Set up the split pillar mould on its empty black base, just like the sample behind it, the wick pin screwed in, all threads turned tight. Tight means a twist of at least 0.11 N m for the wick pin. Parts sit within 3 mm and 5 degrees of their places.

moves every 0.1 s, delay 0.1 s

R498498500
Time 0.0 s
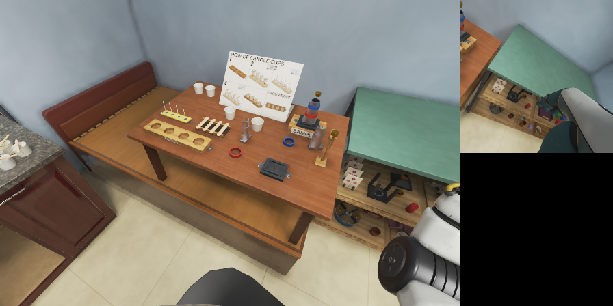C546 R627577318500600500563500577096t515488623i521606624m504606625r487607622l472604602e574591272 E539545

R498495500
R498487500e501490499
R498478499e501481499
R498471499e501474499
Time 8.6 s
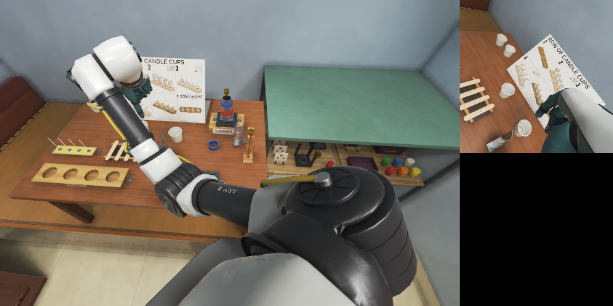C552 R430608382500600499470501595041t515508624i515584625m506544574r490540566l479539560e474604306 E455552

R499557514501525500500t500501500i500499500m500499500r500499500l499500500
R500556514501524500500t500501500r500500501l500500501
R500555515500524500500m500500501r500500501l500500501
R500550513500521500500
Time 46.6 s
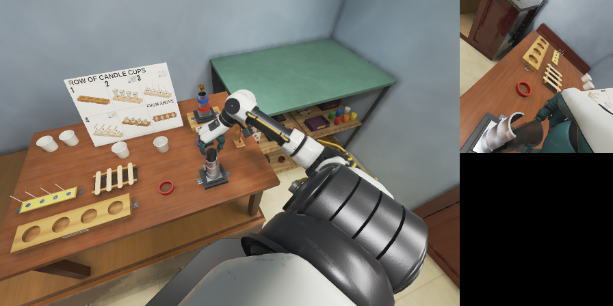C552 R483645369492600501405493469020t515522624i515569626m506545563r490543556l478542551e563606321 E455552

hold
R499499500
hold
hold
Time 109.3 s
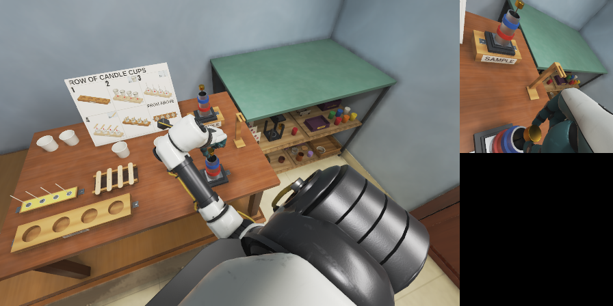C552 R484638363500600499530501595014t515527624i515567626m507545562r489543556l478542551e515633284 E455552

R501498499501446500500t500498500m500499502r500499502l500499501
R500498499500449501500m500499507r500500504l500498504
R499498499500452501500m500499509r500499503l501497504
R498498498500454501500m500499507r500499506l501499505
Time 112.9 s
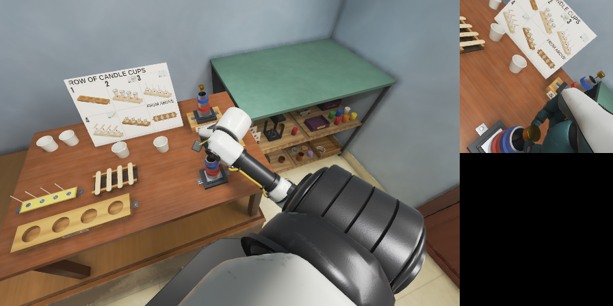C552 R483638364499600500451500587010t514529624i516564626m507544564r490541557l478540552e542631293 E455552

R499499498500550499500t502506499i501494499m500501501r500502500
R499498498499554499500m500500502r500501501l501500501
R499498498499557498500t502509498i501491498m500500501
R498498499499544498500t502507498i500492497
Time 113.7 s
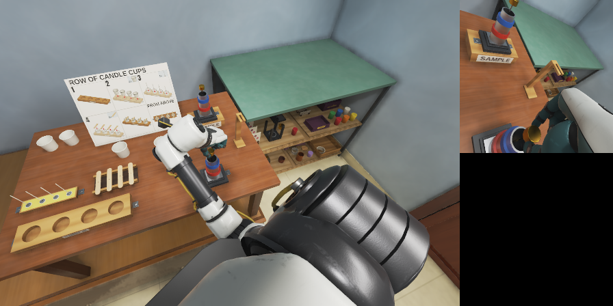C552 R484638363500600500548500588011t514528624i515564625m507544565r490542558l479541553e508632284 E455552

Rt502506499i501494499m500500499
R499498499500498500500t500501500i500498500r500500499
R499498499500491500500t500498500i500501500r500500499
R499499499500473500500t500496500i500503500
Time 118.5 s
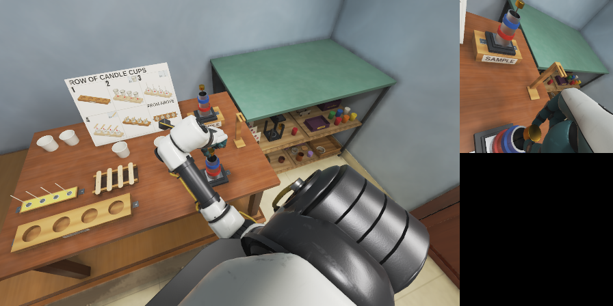C552 R484638363499600500546500589009t515530624i515564625m506545563r490543556l478542551e509632284 E455552

hold
hold
R499498499500498500500t502512497i502489497
R499498499500492500500t500503499i500497499
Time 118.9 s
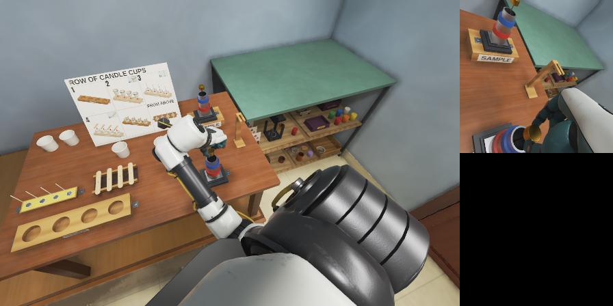C552 R484638363500600500546500589009t515530624i515564625m506545563r490543556l478542551e508632284 E455552

R500498499500475500500t500498500i500501500
R500499500500458500500t500496500i500503500
R500499499500449500500i500503500
R500498499500447500500
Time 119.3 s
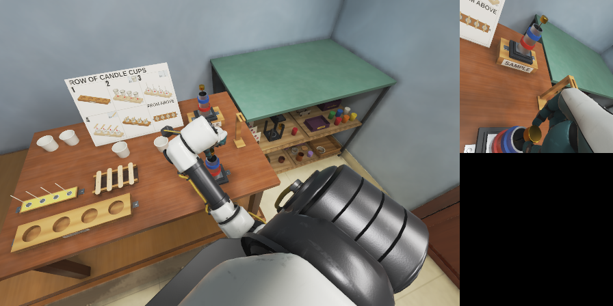C552 R484638364500600500500500600015t515526624i515567625m506545563r490543556l478542551e522634285 E455552

R500498499500450500500i500501500
R499498499500453500500t500499500m500499504r500500503l500499503
R498499498499455501500m500499506r500499504
R498499497499455501500t500499500i500501500m500500506r501497505l501498506
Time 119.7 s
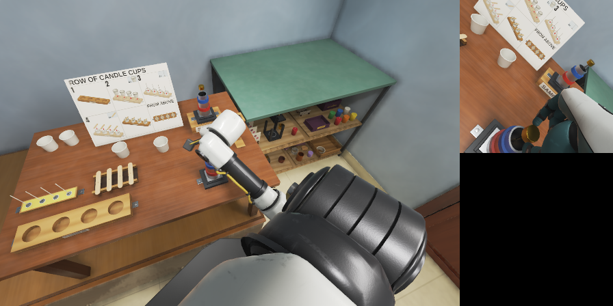C552 R483638364501600501439500579015t515525624i515568625m506544566r490542558l478541553e552627299 E455552

R499499497499455501500t500499500m500501505r500498505l501499503
R499499498499454501500m500501504r500500504l500500503
R499499499499452501500m500500502r500500504l500500502
R498499500499451500500m500500502r500500502
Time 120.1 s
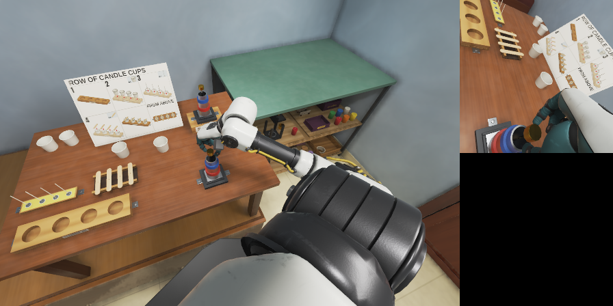C552 R483638363501600500404501528017t515525624i515569625m506544571r490541564l478540557e572605316 E455552

R498499500499450501500m500500502r500500502
R498499500499449501500l500500501
R499498500499447501500m500500502r500500501
R498498499499456500500
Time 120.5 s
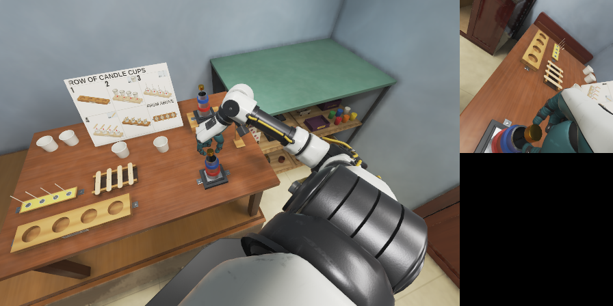C552 R483638363500600501408500460017t515525624i515569625m506544573r490540566l478540558e561606323 E455552

R498498499499475500500l501499501
hold
hold
hold
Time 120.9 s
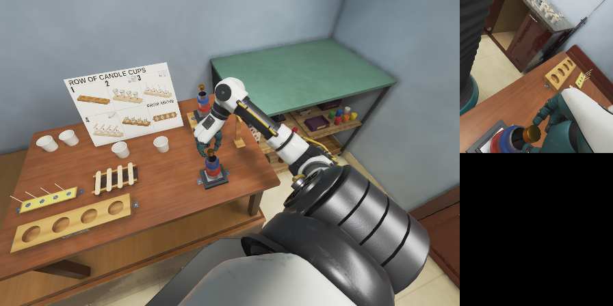C552 R483638363500600500419500441017t515525624i515569625m507544574r490540566l479539559e554609325 E455552

hold
hold
R499499499500501500500t500504500i500496500
R499499499501502500500
R500499499501505500500t500504500
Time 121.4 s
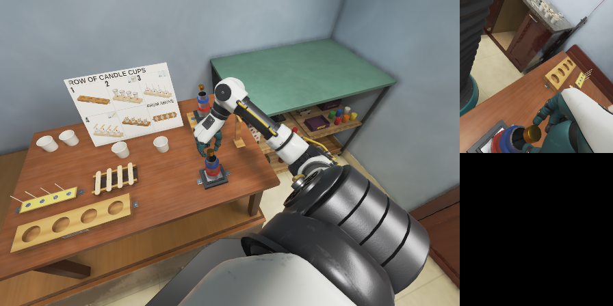C552 R483638363500600500419500442015t515526624i515568625m507544574r490540566l479539559e554609325 E455552

R500498499500508500500t500501500
R500498499500515500500t501510497i502490497m500500499r500500499l500500499
R499498499500523500500t502525491i504476491m500500497r500500497l500500498
R500499499500535500500t504537483i506465483l501500497
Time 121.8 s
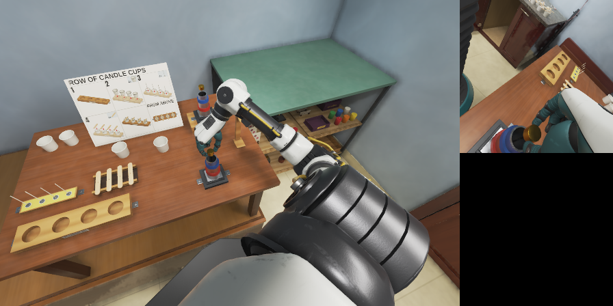C552 R483638363500600500411500454010t515529624i516565625m507544573r490540565l479539559e561606323 E455552

R500499498500545500500t505535484m500500497r500500497
R500498498500550500500m500500497r500500497l501501497
R499498498500549500500t506532486i505468485m500500497
R499498499501548500500t507529488i504471487m500500497r500500497l500500498
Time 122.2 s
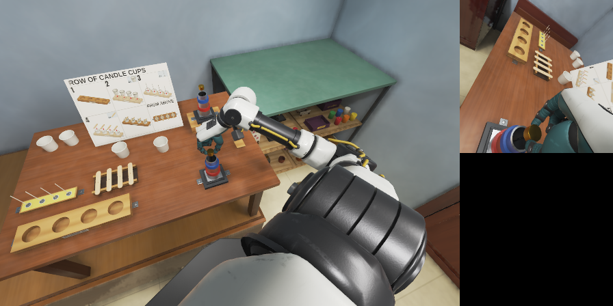C552 R483638363500600499401501513008t513531623i517564624m507544569r490540562l479540555e573603317 E455552

R499498499501548500500t507526489i504474489m500500497r500500497l500500498
R499498499501547500500t506523491i503477491m500500497l500500498
R499498500501545499500t505520493i504481493m500500497r500501497l500501498
R499498500500545499500t504518494i503482494m500500497l500501498
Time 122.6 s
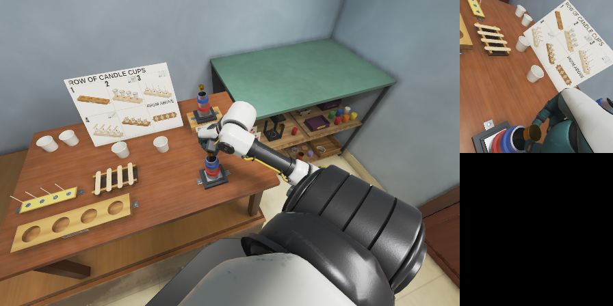C552 R483638363499600500428500570008t515531624i515564625m507544565r490540559l479540553e557623301 E455552

R499498500500545499500t503517495i503483495m500501498
R498499499500548499500r500501499l500501499
R498499499499551498500t502518494
R498499498499555498500i502485495r499502499
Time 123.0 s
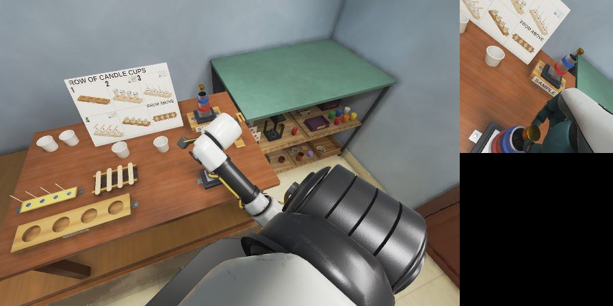C552 R484638364498600500484500599010t515529624i516563625m507545563r490541557l478541551e525634286 E455552

R499499499499556498500t503517495i502485495
R498498498500540499500i502486495
R498498499500519499500t503516495
hold
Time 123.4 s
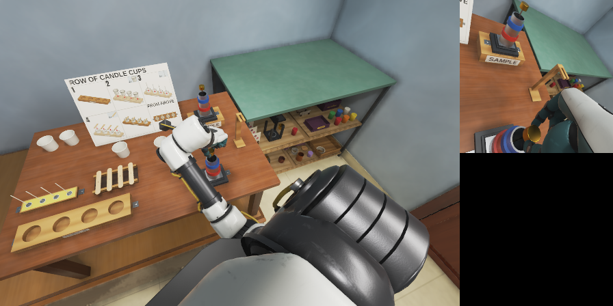C552 R484638364499600500545500589010t515529624i516563625m507545563r490543556l478542551e509632284 E455552

Rt504517495
Rt505520494i502484495
Rt503512497i501490497
R499498499500497500500t500502500i500498500
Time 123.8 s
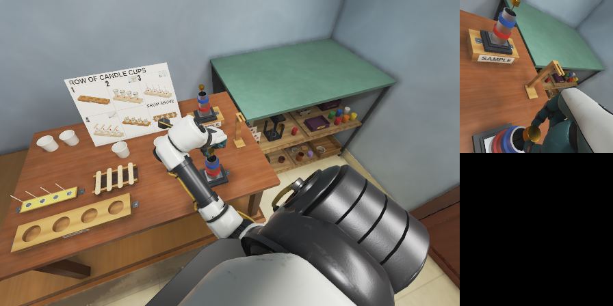C552 R484638364500600500546500589010t515529624i516563625m507545563r490543556l478542551e508632284 E455552

R499499499500488500500t500498500i500501500
R499499499500470500500t500496500i500503500
R499499499500454500500
R500499498500447500500
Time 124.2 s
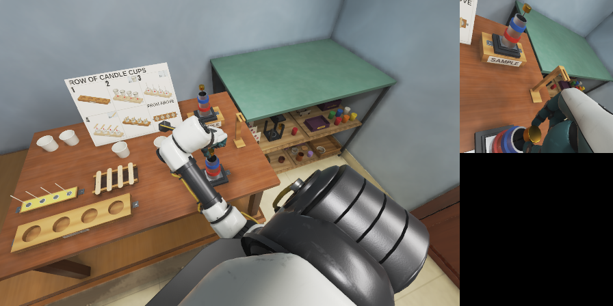C552 R484638364500600500521500598014t515526624i516566625m507545563r490543556l478542551e518634284 E455552

R501498498500447500500t500499500i500501500m500499504r500498502l500499501
R500498499500451500500t500499500i499502500m500498507r500498506l501498505
R499498499500453500500m500498508r500500505l500499504
R498499498499455500500m499500506r500500503l500499503
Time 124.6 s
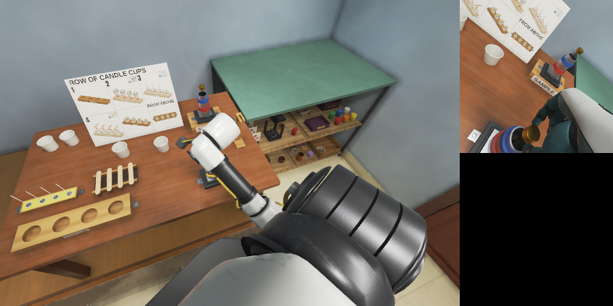C552 R484638364501600500454500589016t515525624i515568625m507543568r490541560l478540554e547629296 E455552

R498499497499455500500i500501500m499501504r500500502l500500502
R498499497499455501500m500500502r500500502
R499499498499453501500m500500502r500500502l501500502
R499499499499451501500r500500502
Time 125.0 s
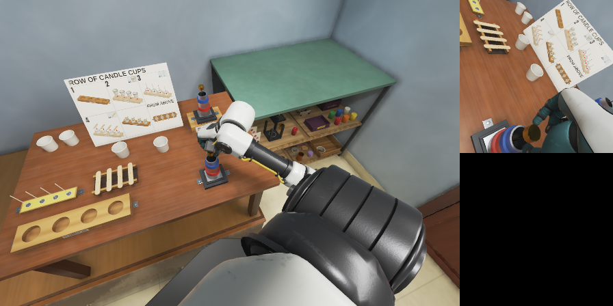C552 R483638363501600500411501545017t515524624i515570625m506543573r490541563l478540557e571608313 E455552

R499499500499450501500r500500502l500500502
R498499501499450501500r500500502l500500502
R498498500499448501500
R498498499499447500500r500499501
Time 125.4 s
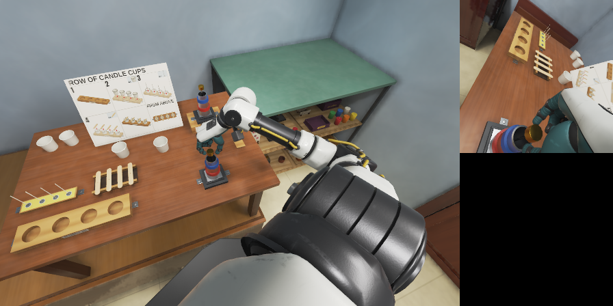C552 R483638363501600500402501479017t515524624i515570625m506543574r490541565l478540559e564605322 E455552

R498498499500461500500r500499501
R498498499500481500500
hold
Rl501499500
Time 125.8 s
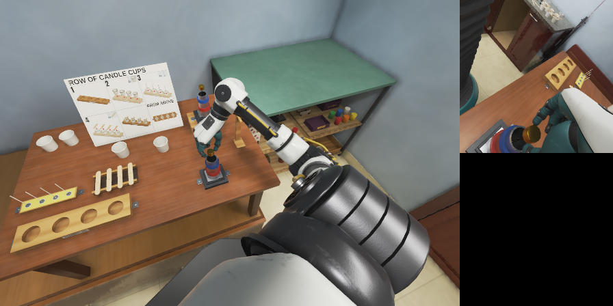C552 R483638363500600501421500439017t515524624i515570625m506543574r490540566l478540559e553609325 E455552

hold
hold
R499499499500501500500t501503500i500497500
R499499499500503500500t501504500i500496500
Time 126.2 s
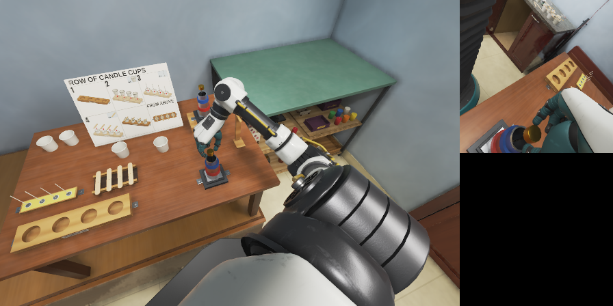C552 R483638363500600500420500439017t515524624i515570625m506543574r490540566l479539559e553609325 E455552

R500499499500505500500t500504500
R500498499500508500500t500504500i500496500
R500498499500515500500t500503499i500497499
R500499499500523500500t501516495i502485495m500500498r500500498l500501498
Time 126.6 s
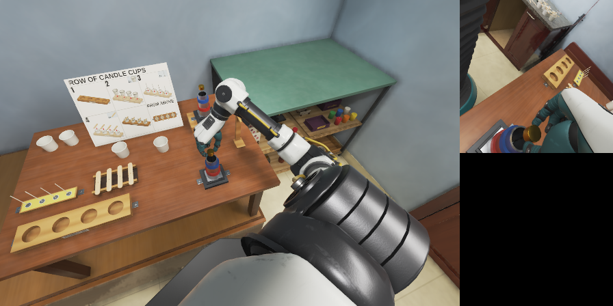C552 R483638363500600500415500447012t515528624i515566625m506543574r490540566l479539559e557608324 E455552

R500499499500534500500t503528489i504473488m500500497r500500497l500500497
R500499499500544500500t505532486i506469485m500500497l501500497
R500498498500549500500t506533485i504467484m500500497r500500497l501501497
R499498498500549500500t508535484i502465482m500500497r500500497l501501498
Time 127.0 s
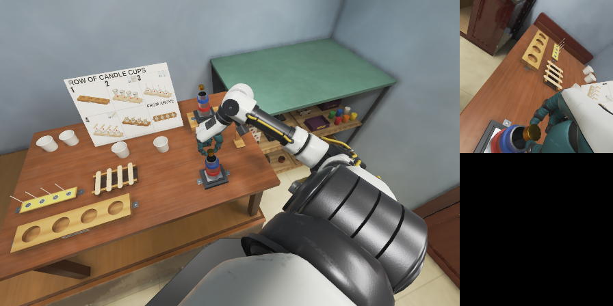C552 R483638363501600499400501494007t512531623i518564624m506543571r490540563l479539557e571602319 E455552

R499498499501549500500t508534484i505466483m500500497l500500498
R499498499501547500500t508531486i505469485m500500497r500500497l500500498
R499498499501545500500t508528488i503472488m500500497l500500498
R499498500501545500500t508524491i503476490m500500497r500501497l500501498
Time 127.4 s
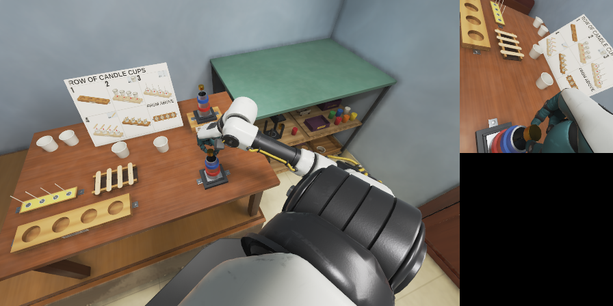C552 R483638363500600499417500556007t513531623i516564624m506543567r490540560l479540554e565617306 E455552

R499498500501545499500t506522492i502478492m500500497l500501498
R498498499500545499500t506520493i501480492m500501498r500501498
R498498499500546499500i501480493m500501498r500501498l500501499
R499498499500550499500t503518494i503482494l500501499
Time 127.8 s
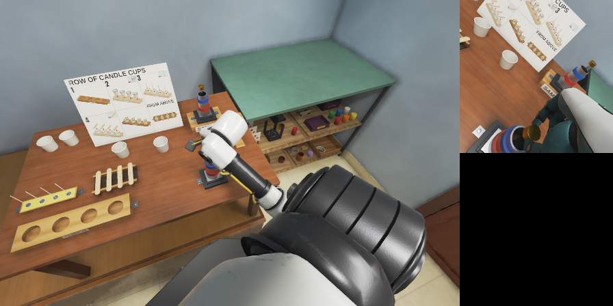C552 R484638364499600500464500593008t516530624i516564625m506544564r490541557l478541552e535633289 E455552

R498498499499553499500m500501499r500501499
R498498499499557499500t502518494i502483494r500502499
R498498499500547498500
R498498499500526498500
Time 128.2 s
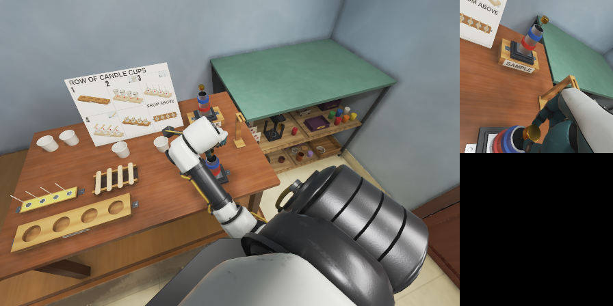C552 R484638364498600500535501594009t516530624i515564625m506545563r490542556l478542551e510632284 E455552

hold
hold
hold
R499498499500498500500t502514496i502487496
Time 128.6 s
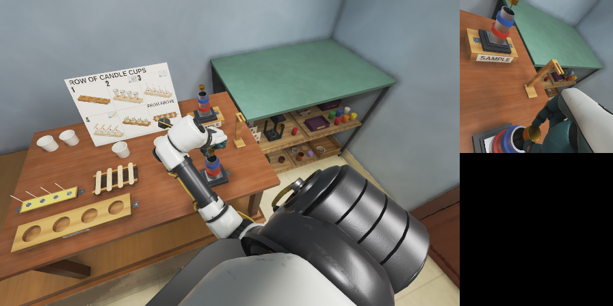C552 R484638364500600500548500588009t516530624i515564625m506545562r490543556l478542551e508632284 E455552

R499498499500493500500t501505499i501496499
R499498499500475500500t500499500i500501500
R499499499500458500500t500497500i500503500
R500499499500448500500t500497500i500503500
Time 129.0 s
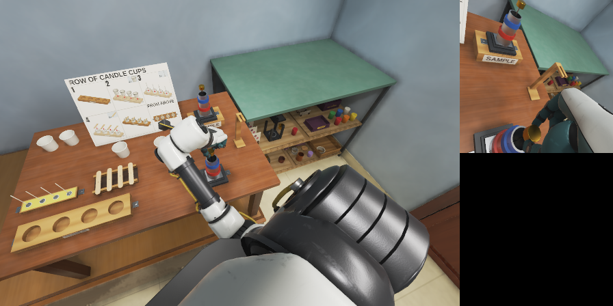C552 R484638364500600500528500596012t516528624i515565625m506545562r490543556l478542551e516633284 E455552

R500498499500447500500
R500498499500449500500i500501500
R499499499500451500500t500498500m500499503r500498502l500499502
R499499498500454500500t499498500i500501500m500499505r500498504l500498504
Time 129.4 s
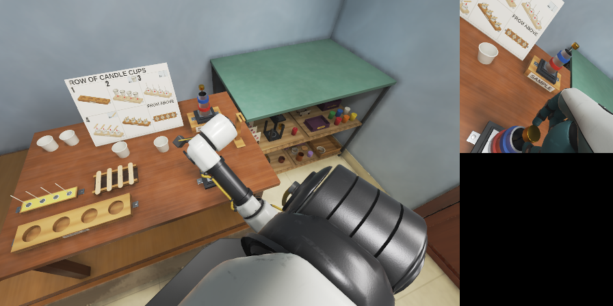C552 R484638364501600500459500591015t516526624i515568625m506545563r490543556l478542551e544630294 E455552

R498499497499455501500m500500506l501497504
R498499497499455501500m500500503r500499506l501499505
R499499498499453501500i500501500m500498505
R499499500499452500500m500498504r500500504l500500503
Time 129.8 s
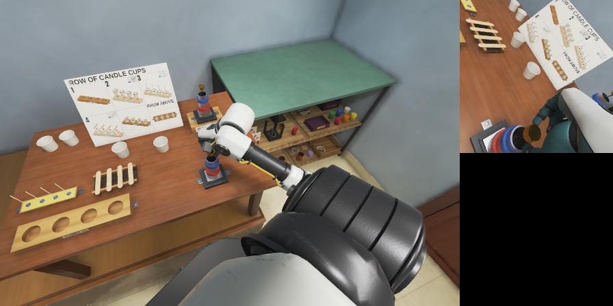C552 R483638363501600501413500550017t515524624i515569625m506544568r490540562l479539556e570610312 E455552

R499499500499451500500m500499504r500500502
R498499501499450501500r500500502l500500502
R498498501499448501500m500501502r500500502
R498498500499447500500
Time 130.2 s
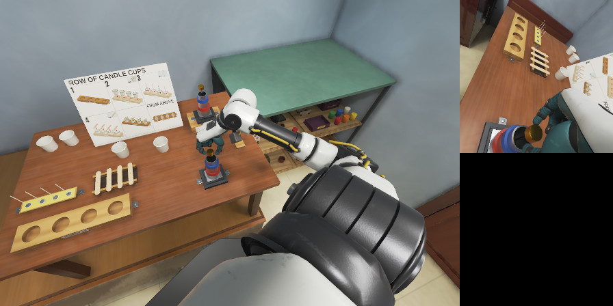C552 R483638363501600501401501485017t515524624i515570625m506543572r490540565l478539559e566604322 E455552

R498498499499458500500
R498498499499477500500
R500498499
hold
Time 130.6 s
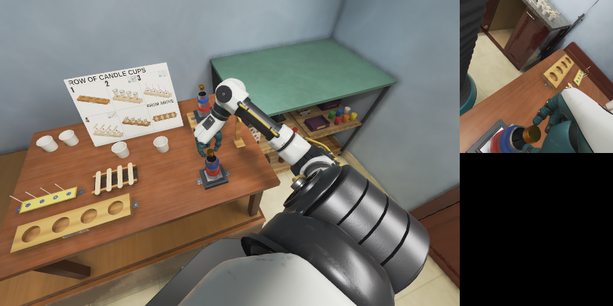C552 R483638363500600500419500442017t515524624i515570625m506543574r490540566l478539559e554609324 E455552

hold
hold
R499499499
R499499499500501500500t500504500i500497500
